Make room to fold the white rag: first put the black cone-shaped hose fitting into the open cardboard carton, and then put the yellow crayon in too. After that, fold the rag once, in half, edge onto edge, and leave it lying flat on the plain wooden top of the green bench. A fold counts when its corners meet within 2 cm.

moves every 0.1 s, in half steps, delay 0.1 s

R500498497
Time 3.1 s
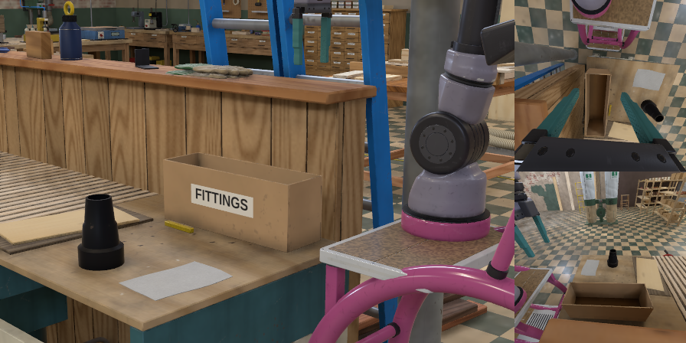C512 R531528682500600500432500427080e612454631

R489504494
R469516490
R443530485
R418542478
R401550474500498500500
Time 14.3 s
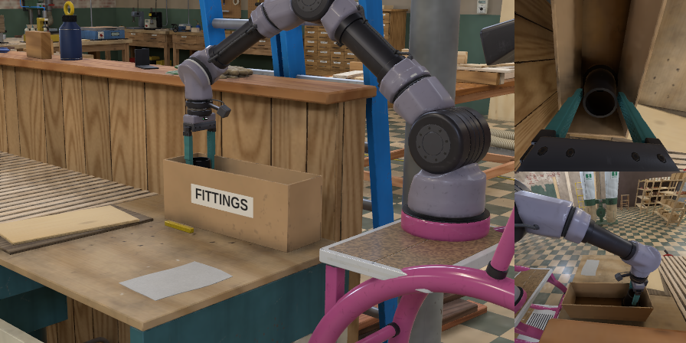C512 R463603741500600500436500423067e537493697

hold
hold
R503498497500500500510
R503498497500500500509
hold
hold
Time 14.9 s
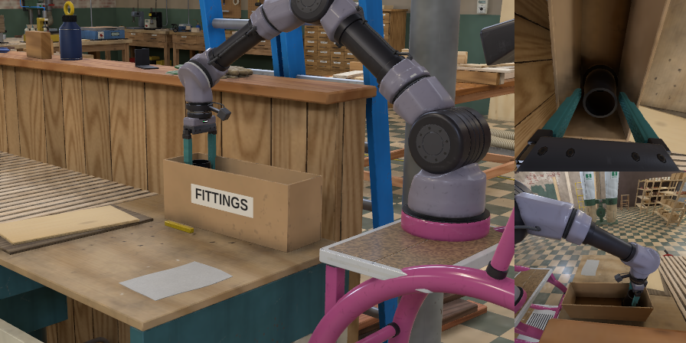C512 R463604741500600500436500423077e536494697

hold
R500496497
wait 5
R501476499
R501450499
R501414499501500499500
R501392499501502499500
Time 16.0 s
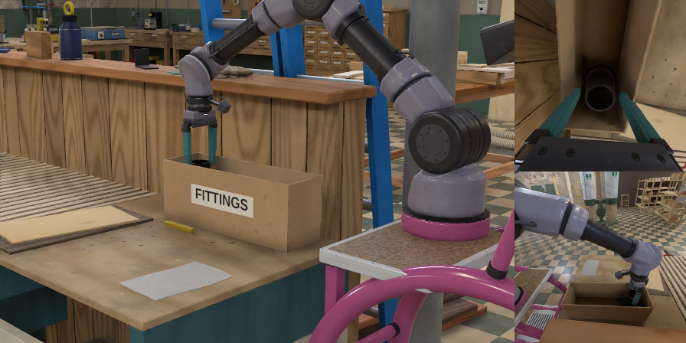C512 R463598741500600500436500424076e537492696

R500382497501502499500
R499388493503502497460
R490416477503502497460
R481446455504502496460
R465474429506502495500
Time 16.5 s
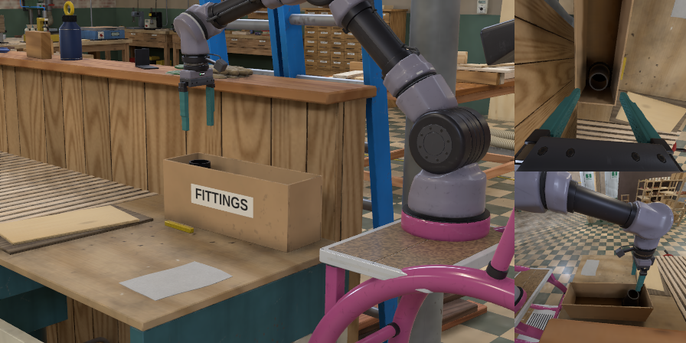C512 R462572739502600502434503425076e541484689

R455490409507504493466
R455506409507504493500
R467520428506504495500
R481552458
R492584480503502497500
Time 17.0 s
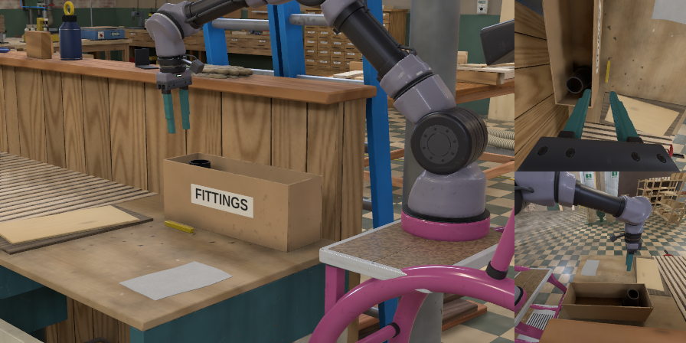C512 R452573720507599508432511427031e534484679

R500608494
R502618496503502497500
R503622500
R501622499503502500500e465550521
R503618500503502500500
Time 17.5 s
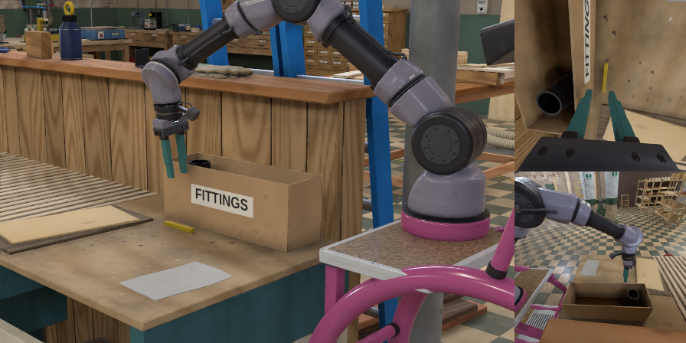C512 R451603718510599509432513428031e525493680

R503610500504502499500
R501588499
R501558499
R501526499500500500500
hold
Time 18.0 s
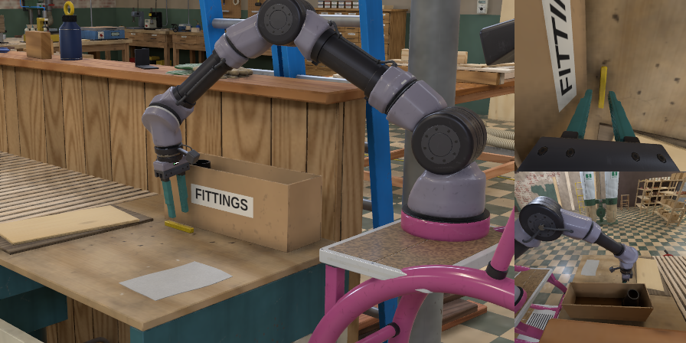C512 R451626719511599511431516429031e518504684

R501498499
hold
R501500499
R502516496500498500500
R502532496
R503536497500498500500
R503528500
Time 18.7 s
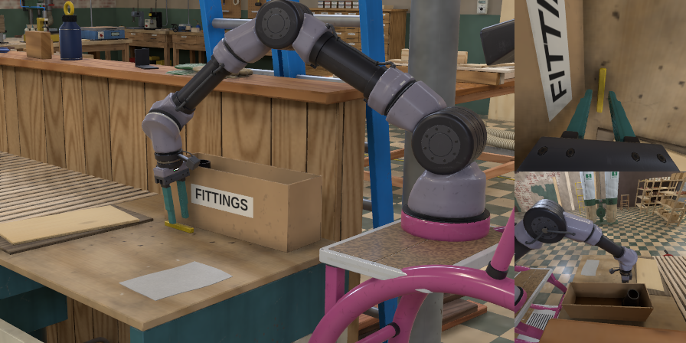C512 R451630718511599511432516429031e516507684

R503514500
hold
R501500499
hold
R501500499500500500493
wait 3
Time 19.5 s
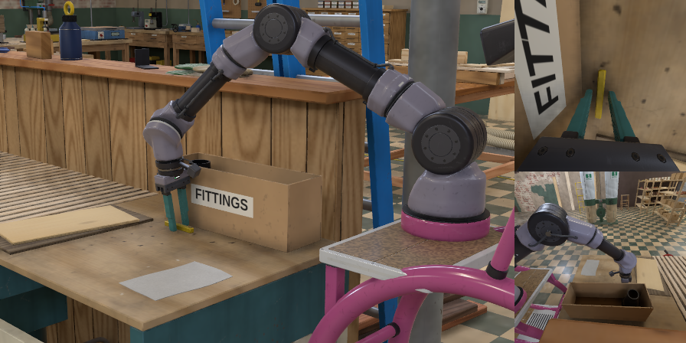C512 R451634719511599511432515428030e515509685

hold
R501498499503500500493
hold
R501498499500500500494
hold
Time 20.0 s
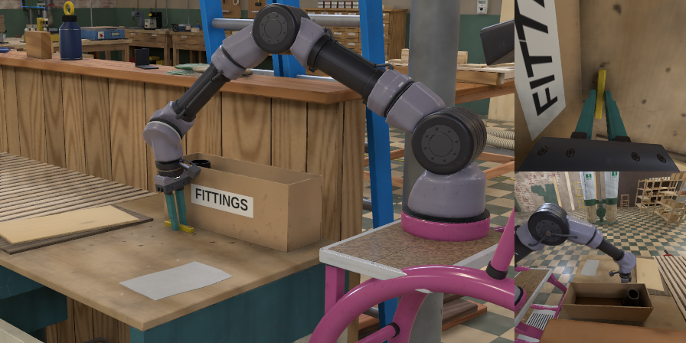C512 R451634719511599512432516428016e515509685

R500498500500500500496
hold
R501498499500500500496
hold
hold
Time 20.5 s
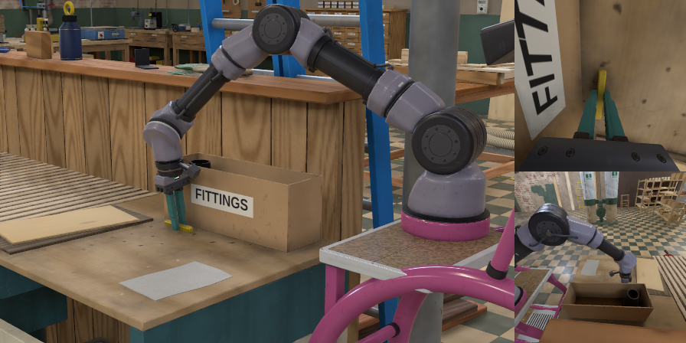C512 R451634719511599511432516428012e515509685

R501476499
R500452497
R500420497499498501500
R500400497497498503500
R501382499
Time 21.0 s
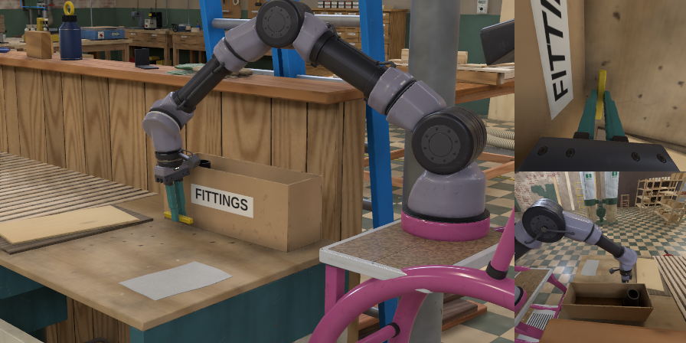C512 R451626719511599511432515428012e518505684

R501378499497500503500
R504376499497498503500
R514380501496498504500
R538400500494498503500e559442500
R562424503493498504500
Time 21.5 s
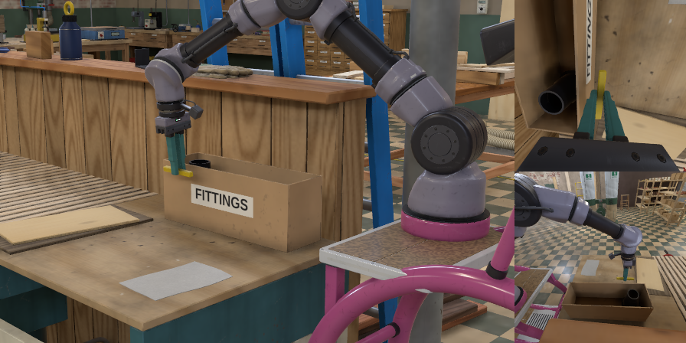C512 R452595719507599508433511427012e529489681

R589460506494498505500
R606490506493496507500
R613512508493496507500
R604520508493498504500
R580518505494498503500
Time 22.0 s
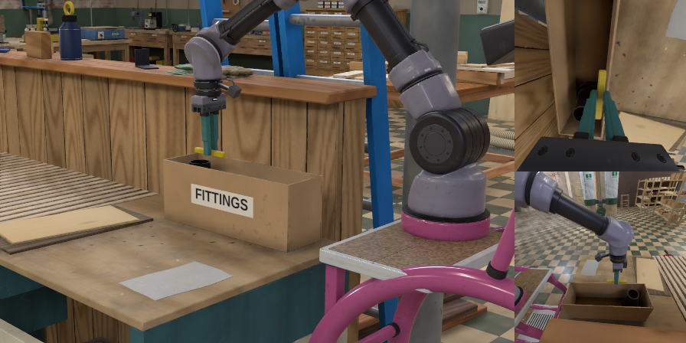C512 R474587720502600502434503425012e549475681

R557512503
R530504500
hold
hold
hold
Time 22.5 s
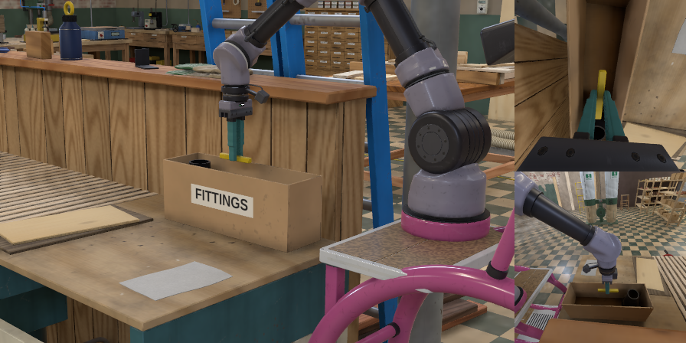C512 R487590721500600500435500424012e556471682

hold
R501498499
R500498497
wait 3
R500518497
R500542497
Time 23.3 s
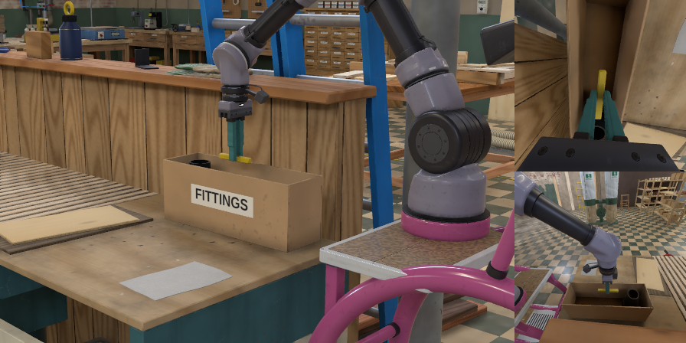C512 R487590721501600500435500424012e556471682

R501568499
R501582499501500501500
R501594499
R501594499
R501594499
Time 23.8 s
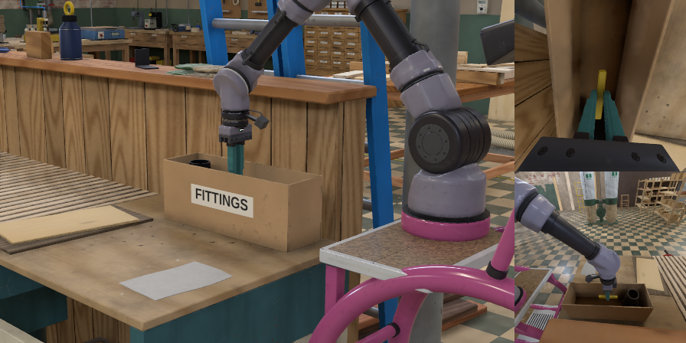C512 R487608721500600500435500424012e549478687

R501592499
R501576499
R501556499
R500536497
R500524497
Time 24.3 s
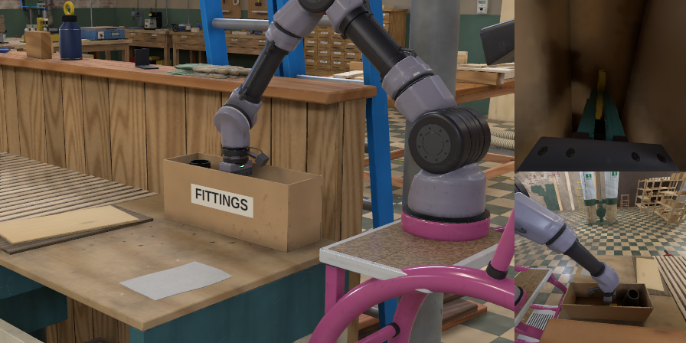C512 R487630721500600500435500424012e539489694

R500510497
R501502499
hold
hold
R501498499
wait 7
R501498499500500500516
hold
hold
hold
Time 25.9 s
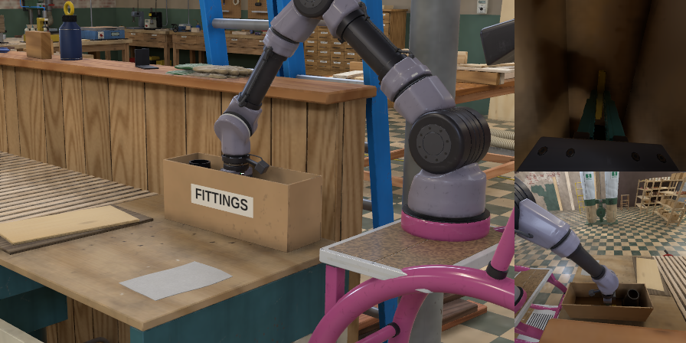C512 R487633721500600500435500424012e538490695

R500498497
hold
hold
hold
R501474499
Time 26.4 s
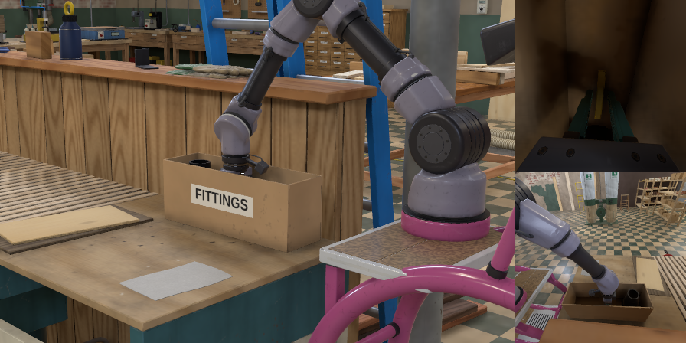C512 R487633721500600500435500424028e538491695

R501448499
R501412499500502500500
R500390497
R500372497
R500370497500502500500
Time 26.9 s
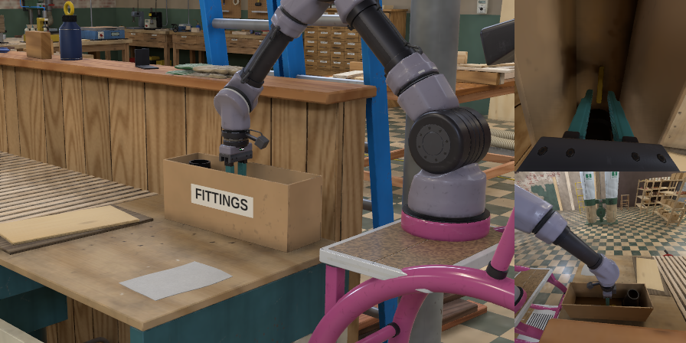C512 R487614721500600500435500424028e544482690

R500372494
R498382486
R491414460500502500500
R482450433
R475488404499502499500
